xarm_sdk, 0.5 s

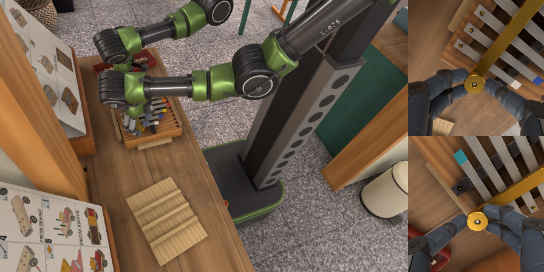R 535 -181 85, 0 0 -100, 49 87 0, 19, tips 0 -18 144, 12 17 146, -12 18 146. L 532 8 86, 0 0 -100, -85 -52 0, 19, tips 0 18 144, 12 -18 146, -12 -17 146. Base. Camera 618 556 808, -30 -51 -81, -92 37 12
right.set_servo_cartesian([534.7, -180.9, 84.5, -180.0, -0.2, 150.8])
right.set_gripper_position(130)
right.move_thumb(0.0, -18.5, 144.4)
right.move_index(11.5, 17.4, 145.9)
right.move_middle(-11.5, 18.3, 145.7)
left.set_servo_cartesian([531.9, 7.9, 85.5, -179.9, 0.0, -58.7])
left.set_gripper_position(128)
left.move_thumb(0.0, 18.3, 144.3)
left.move_index(11.5, -18.2, 145.6)
left.move_middle(-11.5, -17.3, 145.6)
base.move(0.0, 0.0, 0.0)

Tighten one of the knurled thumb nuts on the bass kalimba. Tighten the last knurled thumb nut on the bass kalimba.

right.set_servo_cartesian([535.1, -181.3, 84.8, -179.9, -0.1, 165.0])
right.set_gripper_position(37)
right.move_thumb(0.0, -18.0, 143.9)
right.move_index(11.5, 17.0, 145.4)
right.move_middle(-11.5, 17.8, 145.2)
left.set_servo_cartesian([532.1, 7.4, 85.8, -180.0, 0.1, -44.7])
left.set_gripper_position(35)
left.move_thumb(0.0, 17.4, 143.8)
left.move_index(11.5, -17.7, 145.1)
left.move_middle(-11.5, -16.9, 145.1)
base.move(0.0, -0.1, 0.0)
